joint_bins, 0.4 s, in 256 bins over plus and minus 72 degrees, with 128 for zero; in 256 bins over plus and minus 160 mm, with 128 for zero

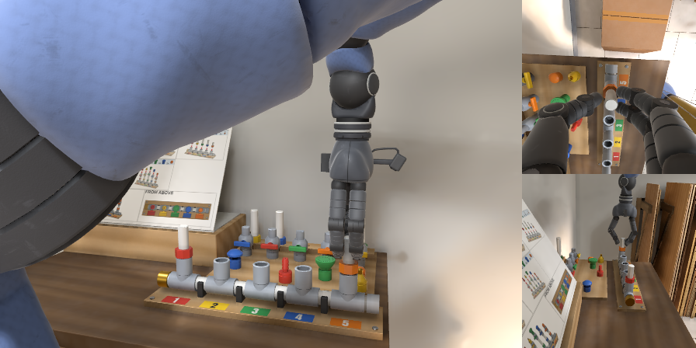R joints 132 45 -126 127 -70 20 -27, 612 -257 956, 1 1 -100, -97 -23 -1, 22, tips 0 -23 177, 15 21 178, -15 22 178. Torso joints 568. Camera -35 -471 1168, 85 51 -14, 51 -86 -1

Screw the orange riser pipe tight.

130 126 125 129 130 128 55 37 128 128 128 128 128 128 128 128 128 128
